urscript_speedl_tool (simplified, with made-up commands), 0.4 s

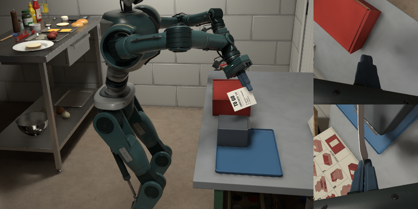R 335 581 1420, 38 74 -55, -50 67 55, 0. L 314 582 1874, 17 85 -49, -11 51 85, 0. Base. Camera 757, -2 41 91, 100 4 0

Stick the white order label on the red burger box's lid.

right: speedl(in_tool([-0.066, 0.072, -0.085, -0.29, -0.94, -1.04]), a=5)
right: rq_move(250)
left: speedl(in_tool([0.000, 0.000, 0.000, 0.00, 0.00, 0.00]), a=5)
left: rq_move(254)
set_base([0.000, 0.000, 0.000])
